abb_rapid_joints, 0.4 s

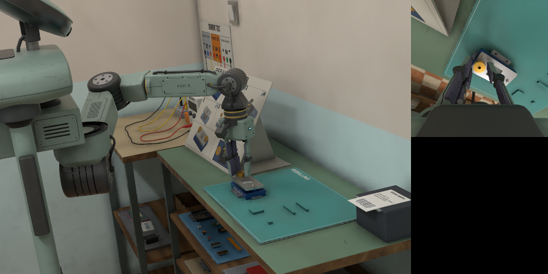R joints -76 108 83 111 -109 -90 -70, 654 135 60, 0 0 -100, 55 -83 0, 32. Torso joints 582. Camera 111 -1446 638, 26 92 -27, 95 -30 -11
MoveAbsJ [-75.6,108.3,83.3,110.8,-109.5,-89.5,-69.6], vmax, fine, tool0;
g_MoveTo 31.6;
Set_torso [581.9];

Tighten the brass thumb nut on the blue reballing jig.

MoveAbsJ [-75.6,108.7,83.8,110.9,-109.7,-89.0,-125.3], vmax, fine, tool0;
Set_torso [583.2];
